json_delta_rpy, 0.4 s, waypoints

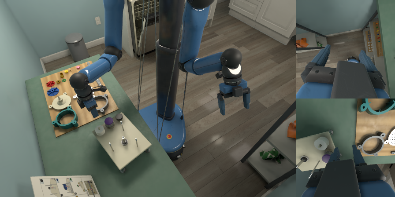R 522 -111 145, 1 1 -100, -38 -93 -1, 43. L 254 497 267, 25 40 -88, 66 -73 -15, 94. Base. Camera 838 447 930, -52 -35 -78, -52 86 -4

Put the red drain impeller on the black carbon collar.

{"right": {"position": {"x": -13.4, "y": -113.2, "z": -10.0}, "rotation": {"roll": 0.0, "pitch": 0.2, "yaw": -1.8}, "grip": 0.54}, "left": {"position": {"x": -0.1, "y": -0.4, "z": 0.6}}, "base": {"forward": 0.2, "left": 0.1, "turn_left": 0.0}}
